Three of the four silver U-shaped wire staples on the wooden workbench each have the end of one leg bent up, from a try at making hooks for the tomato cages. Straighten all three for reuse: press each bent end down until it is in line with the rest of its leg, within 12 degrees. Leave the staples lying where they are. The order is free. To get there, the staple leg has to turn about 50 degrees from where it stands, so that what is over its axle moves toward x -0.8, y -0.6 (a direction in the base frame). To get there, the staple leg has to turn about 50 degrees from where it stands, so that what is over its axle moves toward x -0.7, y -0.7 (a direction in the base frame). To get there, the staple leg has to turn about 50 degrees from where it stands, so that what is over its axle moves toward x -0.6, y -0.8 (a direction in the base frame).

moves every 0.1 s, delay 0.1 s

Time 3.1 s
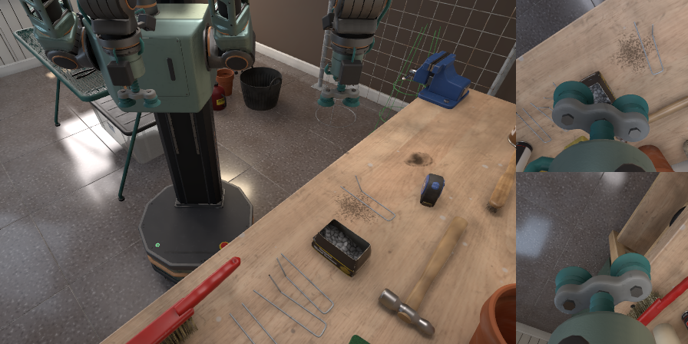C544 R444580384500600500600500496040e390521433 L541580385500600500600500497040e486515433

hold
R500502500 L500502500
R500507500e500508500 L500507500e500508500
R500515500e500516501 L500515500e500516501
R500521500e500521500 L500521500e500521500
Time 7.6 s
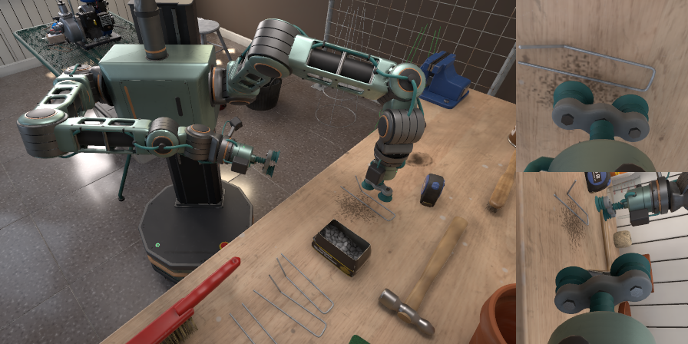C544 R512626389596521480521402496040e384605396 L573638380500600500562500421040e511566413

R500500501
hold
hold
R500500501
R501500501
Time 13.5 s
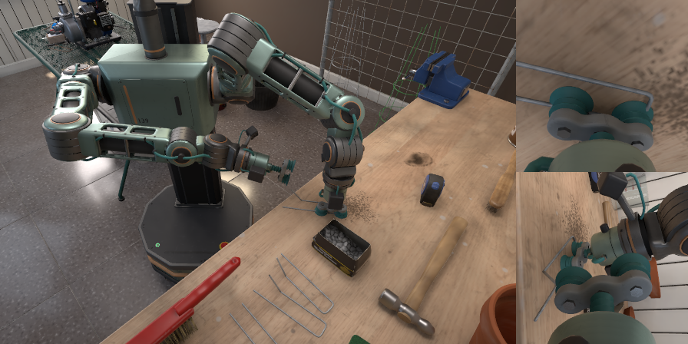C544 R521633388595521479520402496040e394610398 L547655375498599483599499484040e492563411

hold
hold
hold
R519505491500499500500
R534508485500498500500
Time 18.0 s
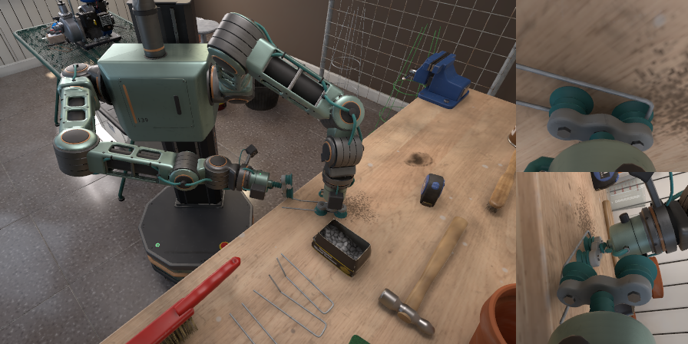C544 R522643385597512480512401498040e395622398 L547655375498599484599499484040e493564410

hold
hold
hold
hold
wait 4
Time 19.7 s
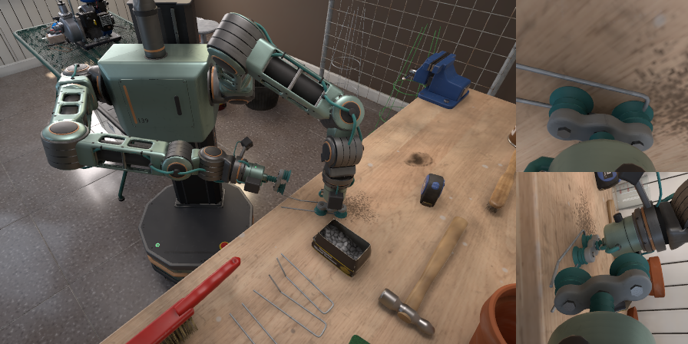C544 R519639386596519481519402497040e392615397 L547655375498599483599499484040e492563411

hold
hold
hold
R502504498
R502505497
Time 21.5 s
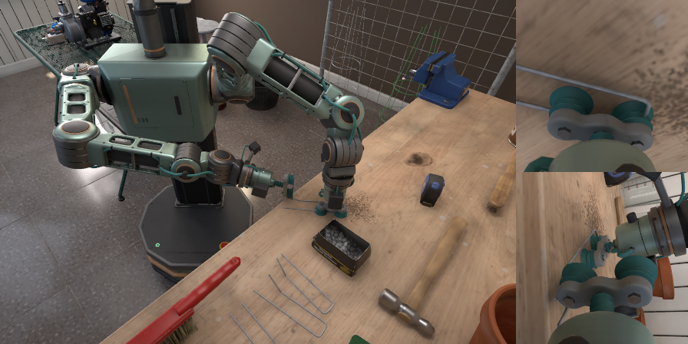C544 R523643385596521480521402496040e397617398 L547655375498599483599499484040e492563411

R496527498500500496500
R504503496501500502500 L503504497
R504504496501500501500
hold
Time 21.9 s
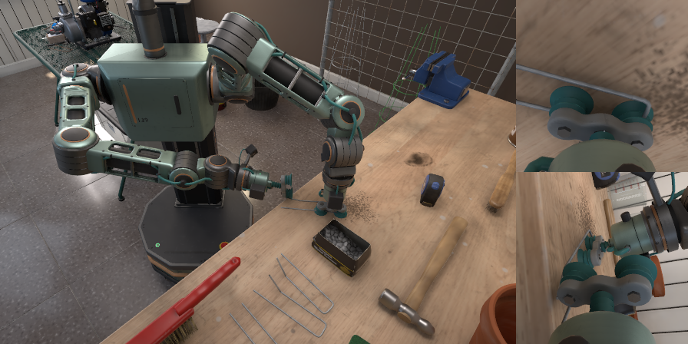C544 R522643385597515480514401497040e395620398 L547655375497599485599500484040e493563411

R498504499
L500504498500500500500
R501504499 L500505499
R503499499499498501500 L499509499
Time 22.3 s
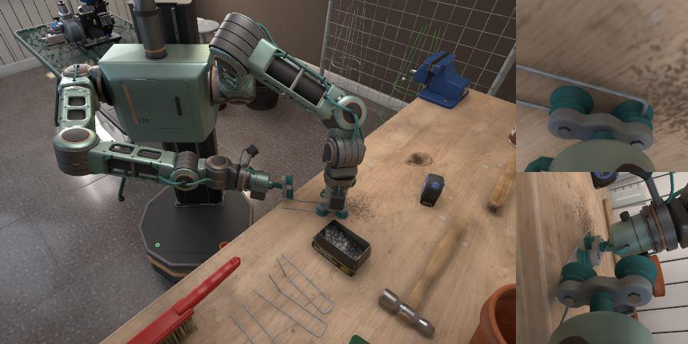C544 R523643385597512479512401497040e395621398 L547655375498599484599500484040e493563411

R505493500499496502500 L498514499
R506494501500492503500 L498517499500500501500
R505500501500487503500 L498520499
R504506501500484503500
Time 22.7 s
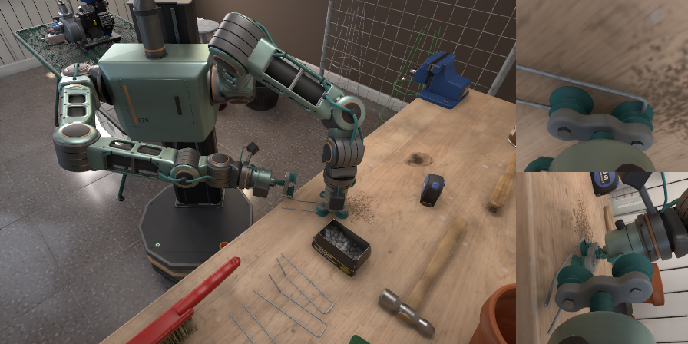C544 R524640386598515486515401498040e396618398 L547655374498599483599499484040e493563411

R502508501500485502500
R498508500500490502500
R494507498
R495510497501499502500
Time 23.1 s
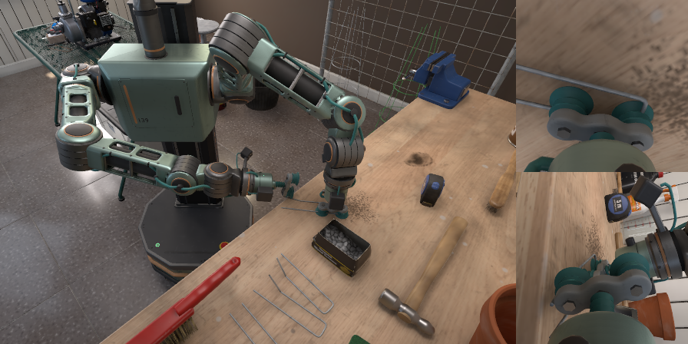C544 R524642387598518506518402502040e397618398 L547655374498599483599499484040e493563411

R498514497
R499515497501500499500
R498517498501500497500
R499517498501500497500
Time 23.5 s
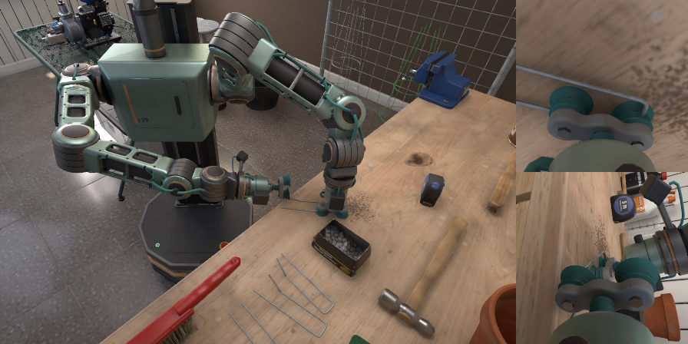C544 R521644387598517506517402502040e395620398 L547655374498599483599499484040e493563411

R500519498501500497500 L498521499
R501520498
R501521498502500500500
hold
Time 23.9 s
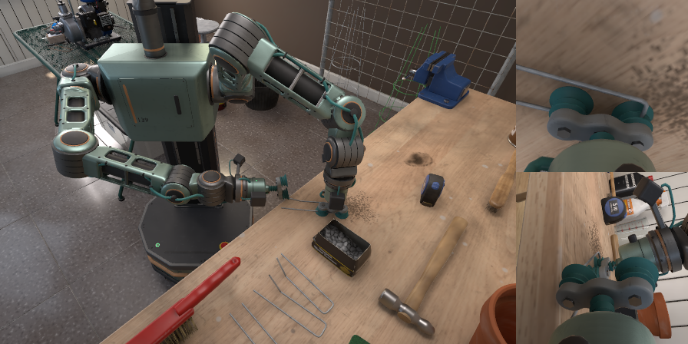C544 R520645387599510507510401502040e394623397 L548655374498599483599499484040e493564410

hold
hold
R502510498
R503500499
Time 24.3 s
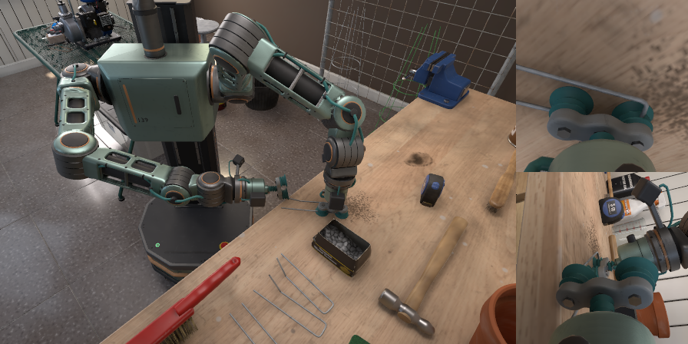C544 R520645387599509507509400502040e393624397 L547655374498599483599499484040e493564410

R512494498501502503500
R521492497501503504500
R517498497500502504500
R507507497
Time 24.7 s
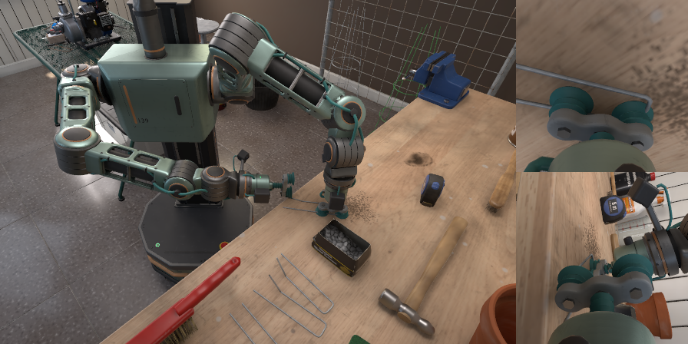C544 R524642387599514505514401501040e397620398 L547655374498599483599499484040e493563411

R500509497500500501500
R498508497
R497509497
R497512497501500500500
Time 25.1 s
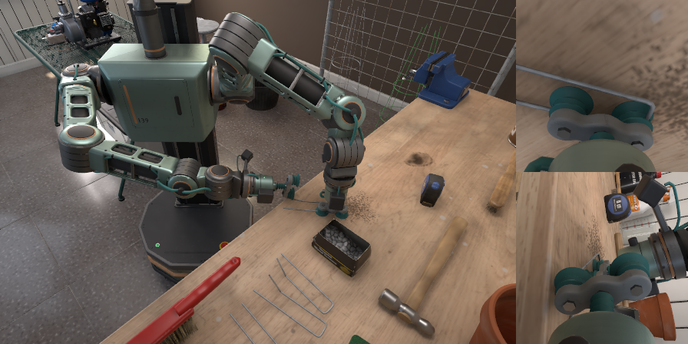C544 R524643387599516504515401502040e397620399 L547655374498599483599499484040e493563411

R498514497501500498500
R499516497501500497500
R500517497501500498500
R501518497501500499500
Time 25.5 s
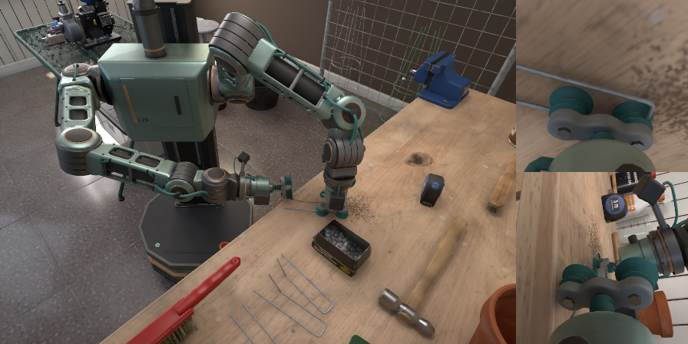C544 R523644387599512504512401502040e396622398 L547655374498599483599499484040e493564411

R501519497
R501520497
R502520497502500501500
hold
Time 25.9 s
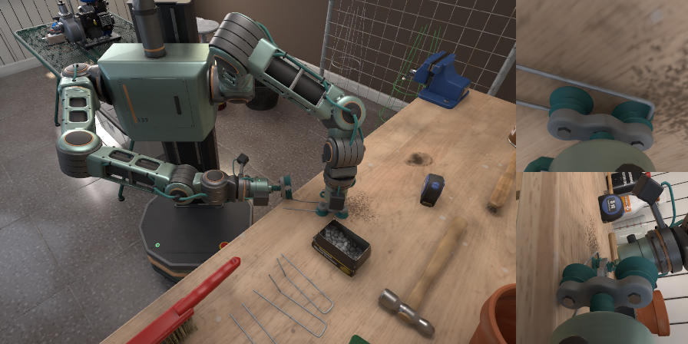C544 R522644387599509504509400502040e395624398 L547655374498599483599499484040e493564410

hold
R501520497501500499500
R500521497501500497500
R500521497502500496500
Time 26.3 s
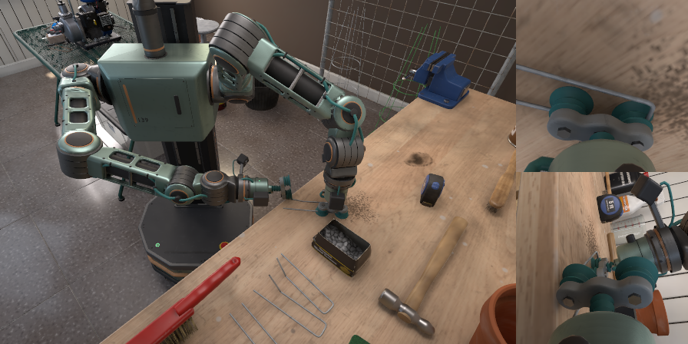C544 R522644387600507504507400502040e395625398 L547655374498599483599499484040e493564410

R500521497502500496500
R501521497502499497500
R502521497502499498500
R502521497
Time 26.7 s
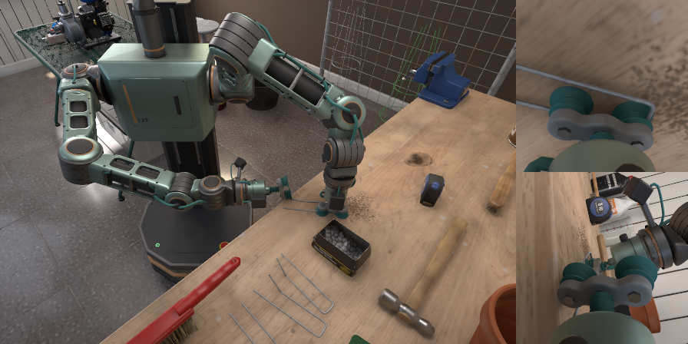C544 R521645387600498504498400502040e394630398 L547655374498599483599499484040e493564410

R503521497502500501500
hold
hold
R503521497
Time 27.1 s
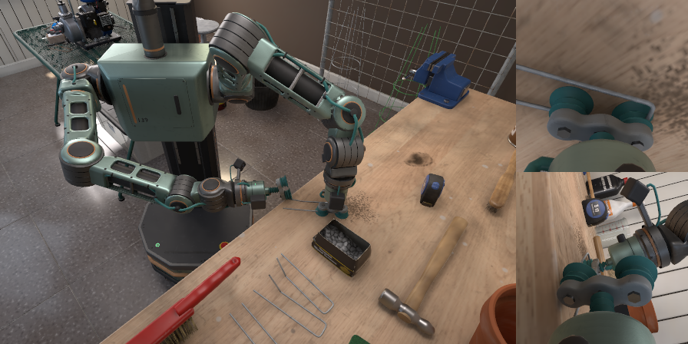C544 R521645387600496504496400501040e394632398 L547655374498599483599499484040e494564410

hold
hold
R504521497501500501500
R503521497501500500500
R503522497502500499500
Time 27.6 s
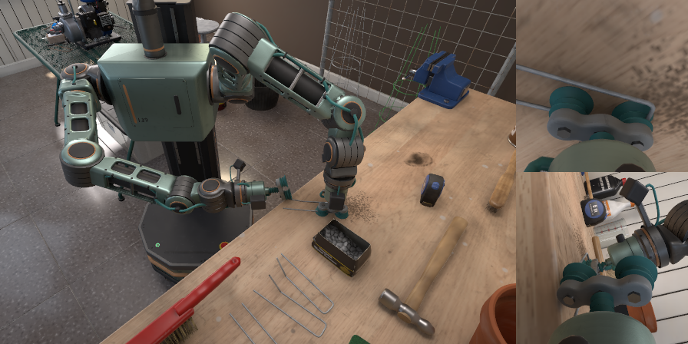C544 R521645387600494504494400501040e394632398 L547655374498599483599499484040e494564410

R503522496502500498500
R503522496501500498500
R503522496501500500500
R504522496502500501500
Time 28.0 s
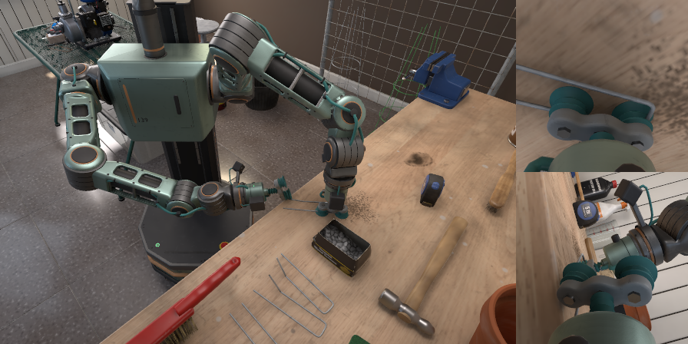C544 R520645387599488504488401501040e394636399 L547655374498599483599499484040e494564410

hold
hold
hold
hold
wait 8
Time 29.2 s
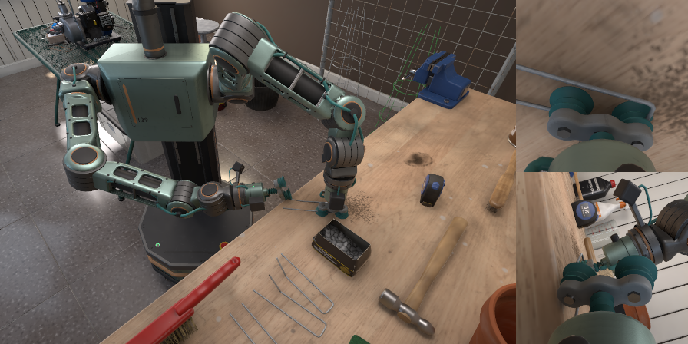C544 R520645387599488504488401501040e394637399 L547655374498599483599499484040e494564410

hold
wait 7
R504511498500500505500e497499499
R504501498499500509500
R506493498500500510500
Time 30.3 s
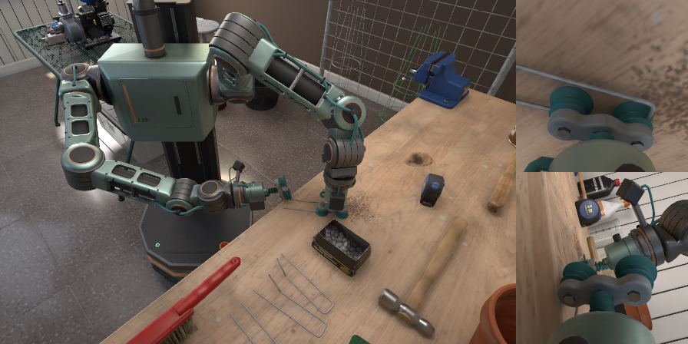C544 R520645387600492504492400502040e393635398 L547655374498599483599499484040e494564410

R508488497500500511500
R515492498501499513500
R520498497501499513500
R515501498501500508500
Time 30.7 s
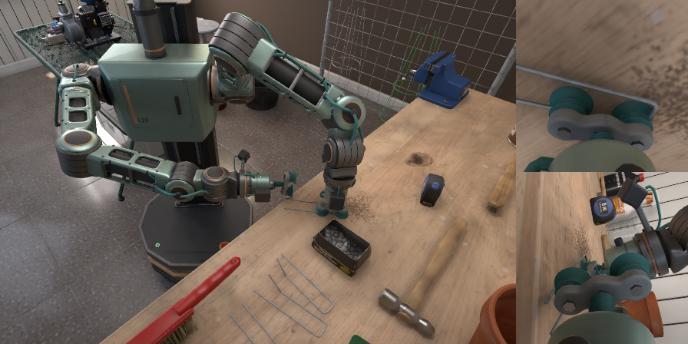C544 R524640387599509504509400502040e395623398 L547655374498599483599499484040e493563411

hold
hold
hold
R491495499 L500515500503500496500
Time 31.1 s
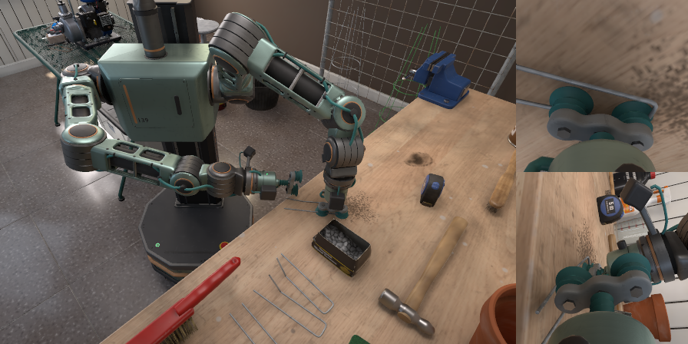C544 R526640387599514504514401501040e399620399 L547655374498599483599499484040e493563411

R479486500 L502509500506499490500
R477485496500503501500 L503505500508499487500
R482490490500507501500 L502502501508500487500
R487493484501510501500 L503501500506500488500
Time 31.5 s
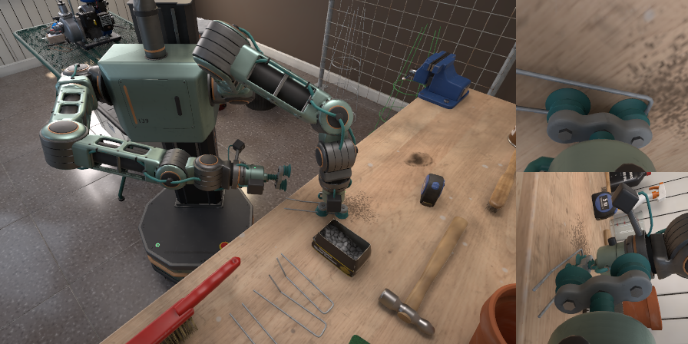C544 R518634386599515500515401501040e391615397 L548655375513599492598486484040e484566409

R489495480501511501500 L504501500503499490500
R491497479500512501500 L506501500501499493500
R492497479500513501500 L510501499500500496500
R492497479501512502500 L513502499
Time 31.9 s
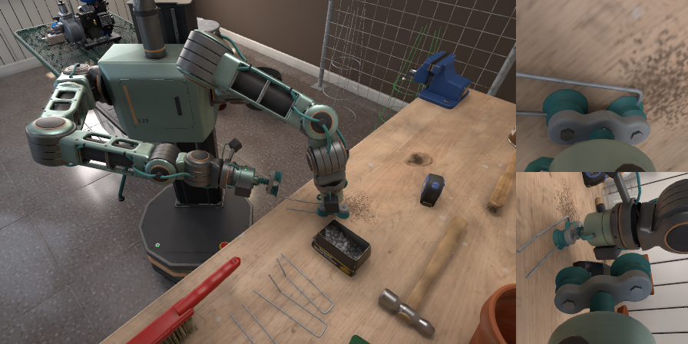C544 R513632377597516483515401497040e386611396 L550654375525597496596475484040e476569407

R491497479501512502500e495497499 L514503500
R491498479500513501500 L515503500
R491497479500513501500 L517503499
R491496479500513501500 L519503499
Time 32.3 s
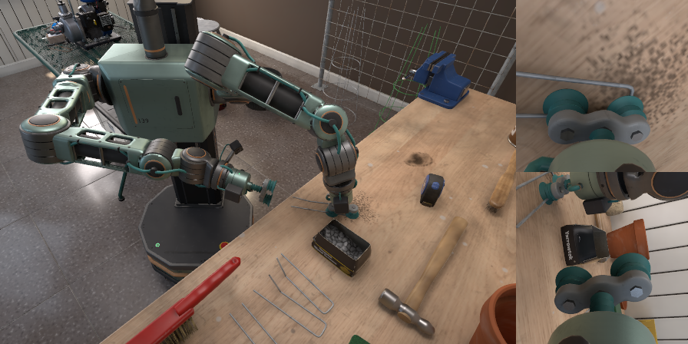C544 R509630368592518466517402494040e383609395 L556654375526597496595474484040e480569406

R491497479500513501500 L520503499500501499500
R491497479501513502500 L521503499500504499500
R491496478501513502500 L521502499500508500500
R491496478500513501500 L520502499500511500500
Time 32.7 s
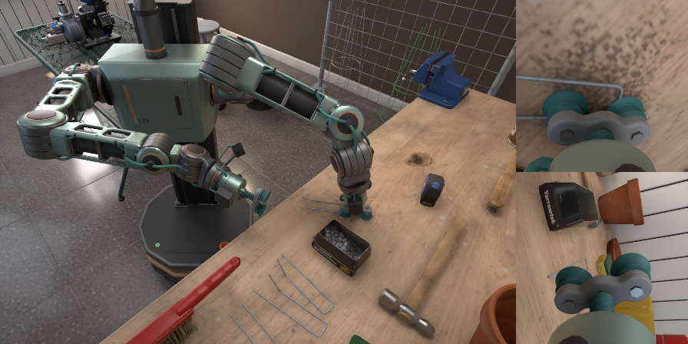C544 R504628359583520448517402490040e383606396 L564654374526597495594474480040e487570405

R492497481500512501500 L519503499500514499500
R495499488 L516503499500514499500
L511503499500512500500e511506497
R500501499500501500500 L509503499500510500500
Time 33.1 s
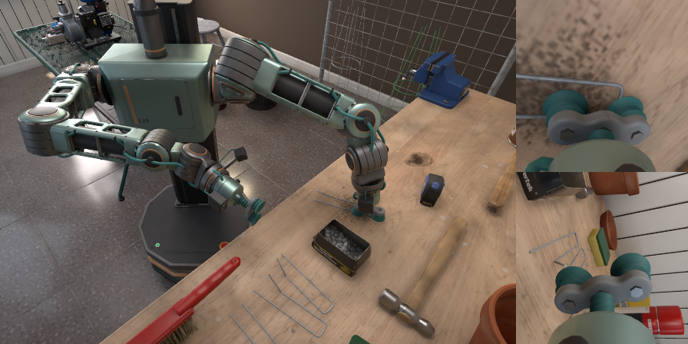C544 R501627352576521438516402487040e384604396 L571654374524597490589474462040e494571405

L509502499500510500500
L508502499500511500500
L507503500500511501500
L507503500500511500500
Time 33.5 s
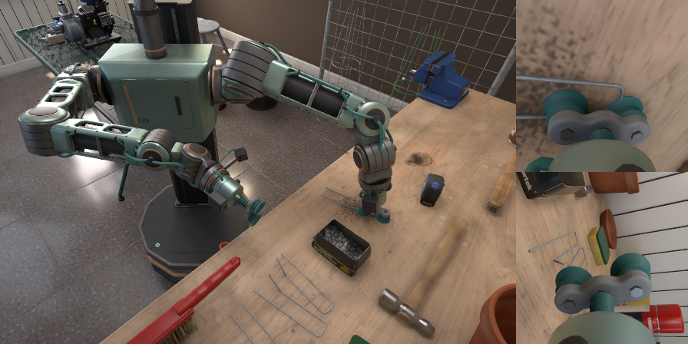C544 R501627352575521438516402487040e385604396 L574654373522597487582475449040e498573404

L507503500500512500500
L507503500500515501500
L508503500501517502500
L506503500504516504500
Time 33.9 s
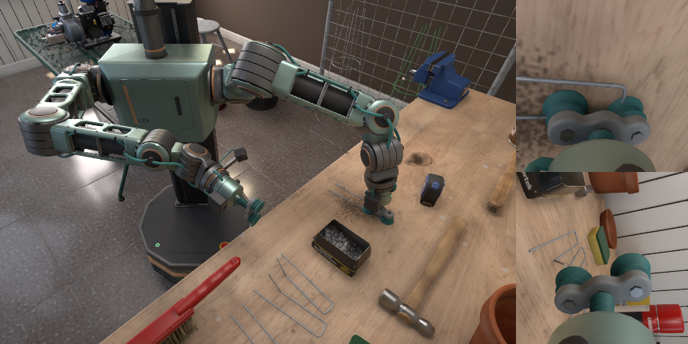C544 R501627352575521438516402487040e385604396 L577654373517597484571477433040e503573405

L503504501506514506500
L500504501507510506500
L499502501508506507500
R500500500 L499495501508503507500
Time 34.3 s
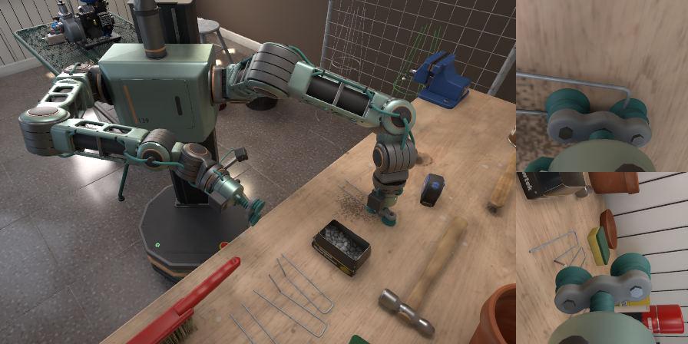C544 R501627352575521438516402487040e385604396 L578655373507599492559489420040e511575406

L499487502507502506500
L498479504504501503500
L495473507501499501500
L488468514500497500500
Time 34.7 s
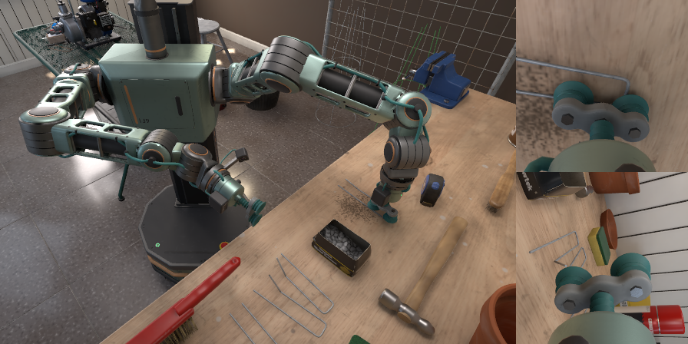C544 R501627352575521438516402487040e385604396 L577648375500600500558500419040e517573409

L485469520501495500500
L489481514
L496494505
hold
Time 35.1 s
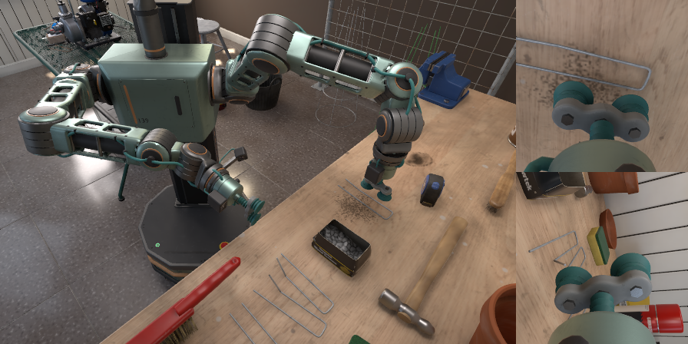C544 R501626352575521438516402487040e385604396 L572638381500600500562500422040e511564413

hold
hold
hold
R499499501
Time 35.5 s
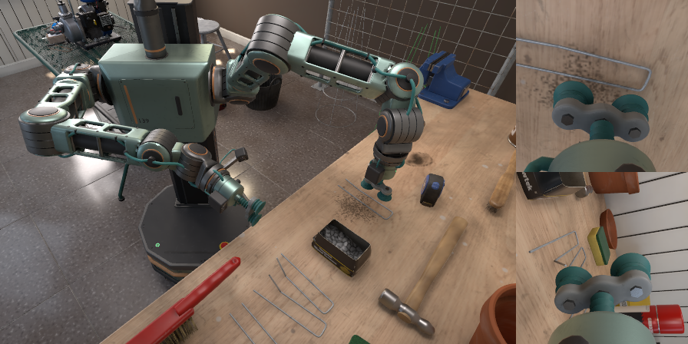C544 R501627352575521438516402487040e385604396 L572638381500600500562500422040e511564414

R499499501 L500500500
R498498502
hold
hold
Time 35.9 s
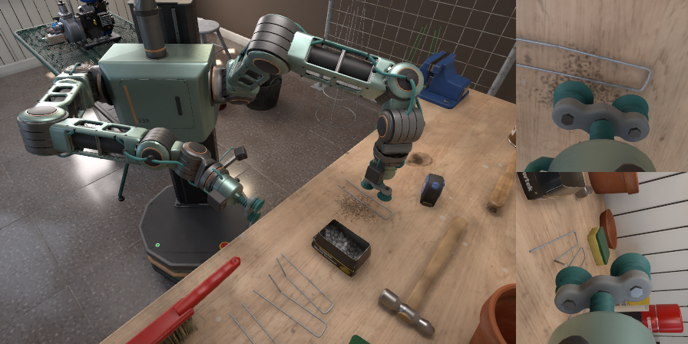C544 R501626353575521438516402487040e384604396 L573638381500600500562500422040e511564414

R500499500
hold
L498499498
L490494489
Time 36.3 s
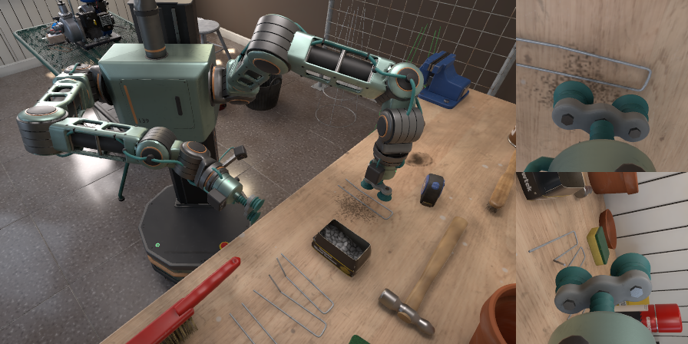C544 R501626353575521438516402487040e384604396 L572638381500600500562500422040e511564414

L482488479499499500500
L475486470
L470486464500499500500
L468490461
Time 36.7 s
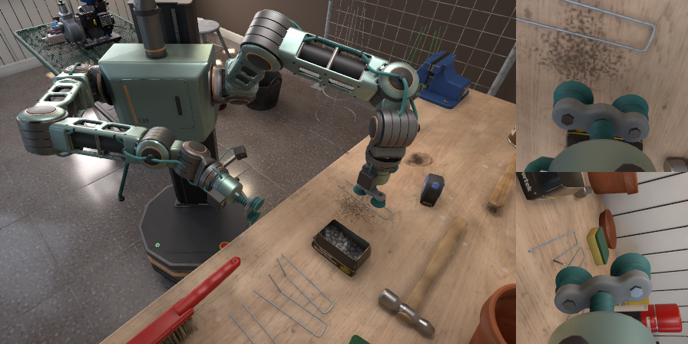C544 R501626353575521438516402487040e384604396 L564633370500600500563500422040e508562414

L467494459
L467497459
L467499459499499500500
L466501459
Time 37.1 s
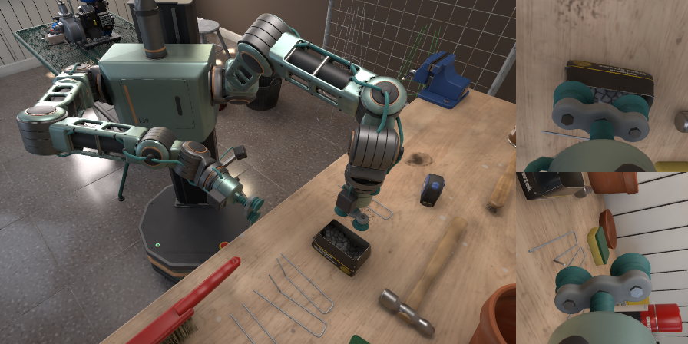C544 R501626353575521438516402487040e384604396 L549631352501600500563500423040e507564413

L466504459499499501500
L468507461
L470511462500499500500
L472514465
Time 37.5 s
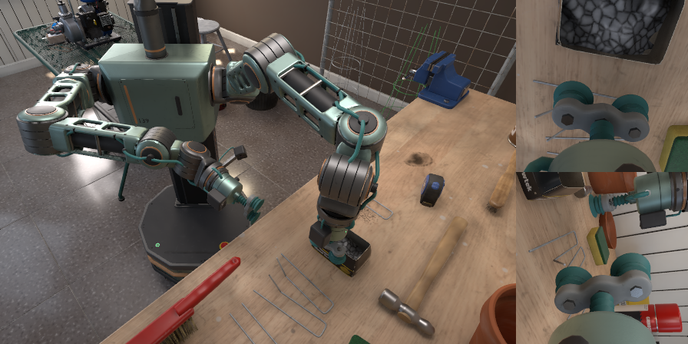C544 R501626353575521438516402487040e384604396 L534633335500600500564500424040e509571407

L475515470
L485510482499500501500
hold
hold
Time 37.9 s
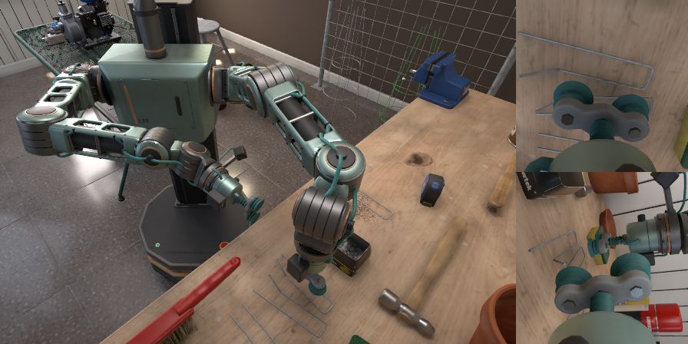C544 R501626353575521438516402487040e384604396 L526637324500600500565500424040e510582401

hold
L513516499
L525532498500499500500
L522533497500499500500
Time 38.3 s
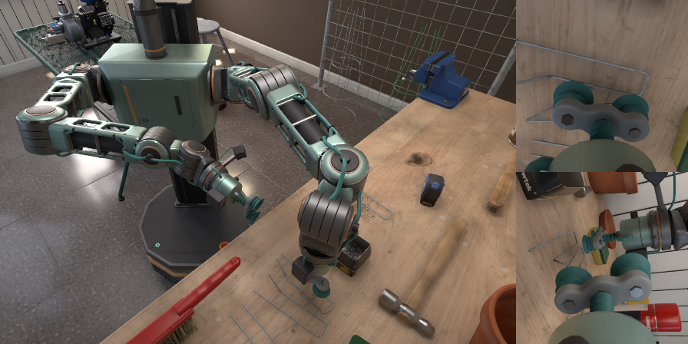C544 R500626353575521438516402487040e384604396 L529642324500600500565500424040e511584401

L511524495
L502514497e503513496
L499509499e500507497
L500508500e499504498
